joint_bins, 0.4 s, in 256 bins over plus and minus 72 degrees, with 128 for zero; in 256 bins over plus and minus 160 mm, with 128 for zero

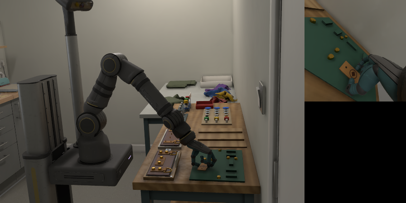R joints 0 20 -12 118 38 7 -37, 515 -73 7, 0 0 -100, 98 -17 0, 17, tips 14 19 91, 14 59 91, 5 37 55. Torso joints 525. Base. Camera 585 -1309 546, -19 96 -22, 98 19 -6

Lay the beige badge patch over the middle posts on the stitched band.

77 115 86 134 94 140 171 6 128 128 128 128 128 128 128 128 128 128 128 128 128
